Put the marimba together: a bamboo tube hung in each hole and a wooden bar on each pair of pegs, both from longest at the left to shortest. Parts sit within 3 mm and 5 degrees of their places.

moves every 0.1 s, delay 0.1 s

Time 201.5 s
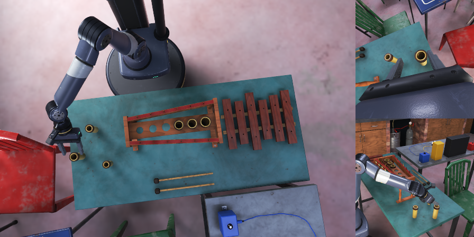C583 R388787243504568427400501496066e430719353

R495502499500502500500
R498501500
hold
hold
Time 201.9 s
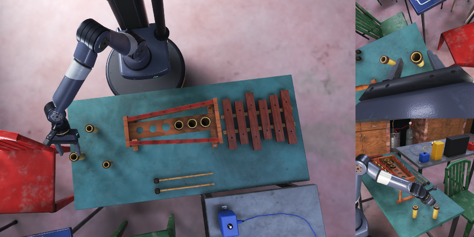C583 R386789242502568427400501498066e429720351

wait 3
R501499501
hold
hold
R500500499
R500505494
R501511489
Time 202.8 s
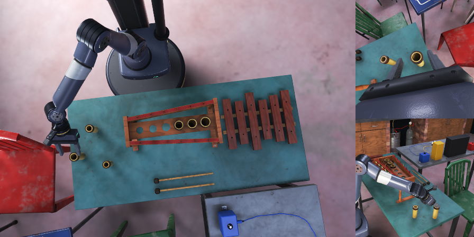C583 R386789242502568427400501498066e429720351

R501515488
R500516490
R500516495
R500512500
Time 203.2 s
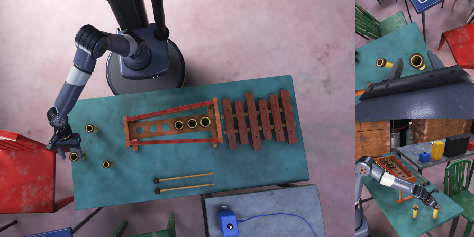C583 R386795237502568427400501498066e426722346

R500506501
R500502501
hold
R500499501500500501460
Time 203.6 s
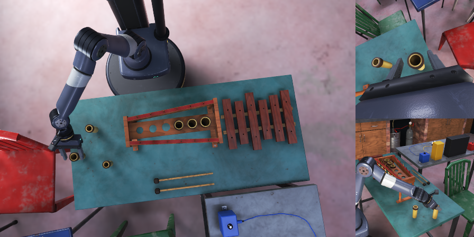C583 R386798237502568427400501498066e426723345

R500499500500500501460
R500500500500500500460
R500500501500500500460
R500499501500500500460
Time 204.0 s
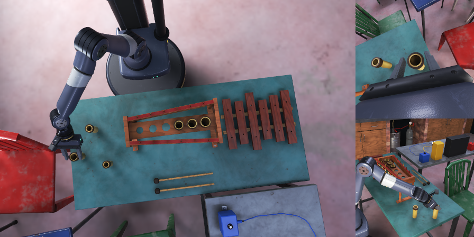C583 R386798237502568427400500498048e426723345

R500499500500500500490
R500499500500500500490
R500499501500500500490
hold
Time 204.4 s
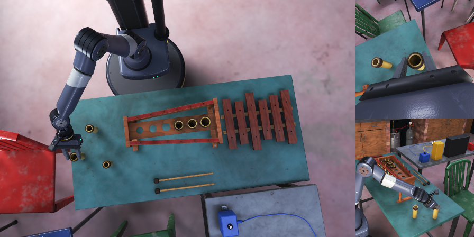C583 R386798237502568427400500498042e426723345

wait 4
R501491500
R503480501499499500500
R511467504500497500500
R521459507500494500500
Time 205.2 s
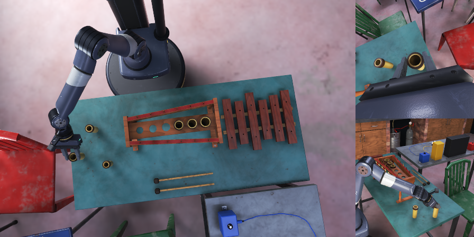C583 R387794237502568427400500498042e427722346

R530456509500492500500
R535458510500491500500
R537460511500490499500
R539461512500489499500
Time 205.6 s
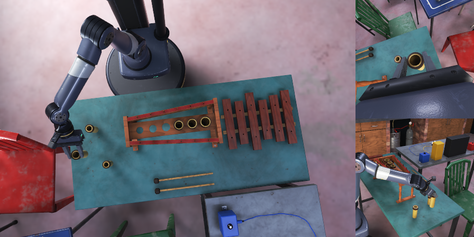C583 R398777241509568427401500487042e434718355

R541461513500489500500
R541462513500489500500
R541463513500489499500
R542464513500489499500
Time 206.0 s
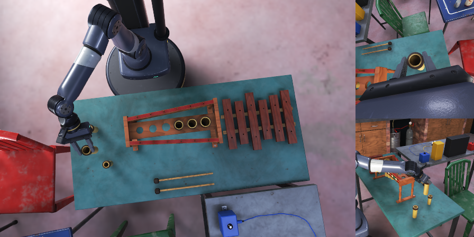C583 R416760247521568430404500472042e440715364

R543467513500488500500
R546469514500487500500
R548475515500487499500
R550479516500487499500
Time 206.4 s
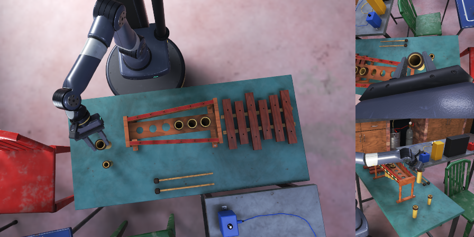C583 R438744254534568436412500453042e445714371

R552483517500486500500
R553487518500485500500
R554493518500485499500
R554497518500485499500
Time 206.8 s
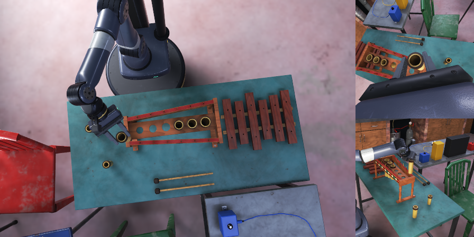C583 R458738260546568443422500438042e447714375

R553501518501485500500
R552505517501485500500
R549512516500486499500
R542519515500488499500
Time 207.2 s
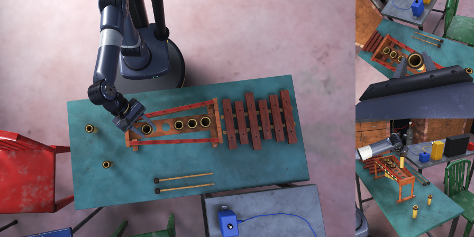C583 R481738269557569455437501422042e447714377

R529523511500492500500
R515524505500496500500
R505519502
R500512500
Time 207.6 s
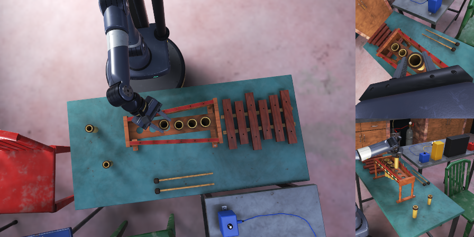C583 R495748273562569463448501415042e447714379

R499505500
R499502500
hold
hold
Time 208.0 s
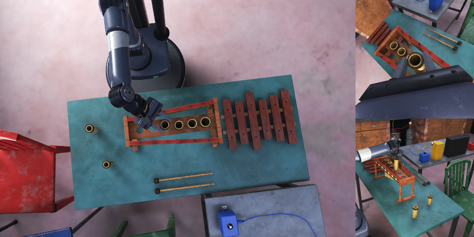C583 R495750273562569463448501415042e447714379

hold
hold
R499500500
R498500500
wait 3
R499502500
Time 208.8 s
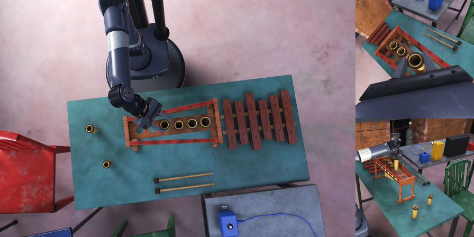C583 R494751273562569463448501415042e447714379

R499504500
R499506500
R500507500
R500507501
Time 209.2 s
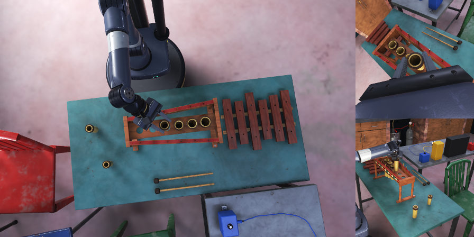C583 R494753273562569463448501415042e447714379

R499508501
R499516500
R499525500
R499532500
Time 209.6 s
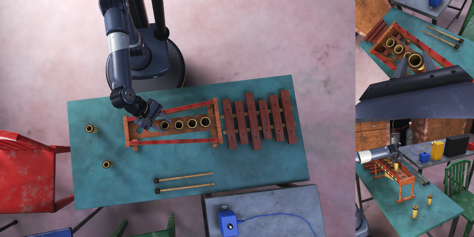C583 R494760273562569463448501415042e447714378

R499536501
R499533501
R499524500
R499515500
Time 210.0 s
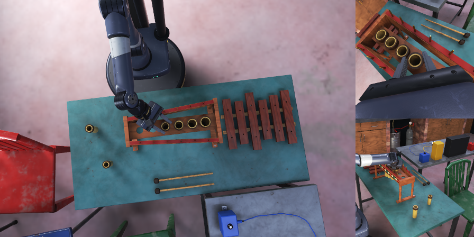C583 R494773273562569463448501415042e447714377

R499508500
R499503500
hold
R499500501
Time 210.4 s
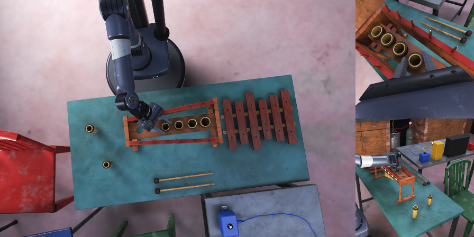C583 R494776273562569463448501415042e448714376

hold
R499500501500500500514
R499500500500500500507
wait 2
R500498500
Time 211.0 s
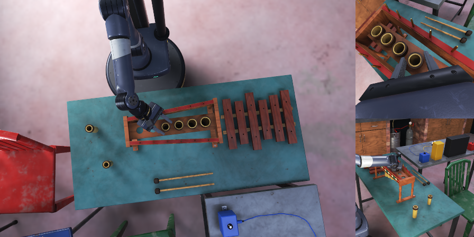C583 R494776273562569462448501415049e447714376

R500491501
R498484500500500500505
R493481499500502500500
R485481497500505500505
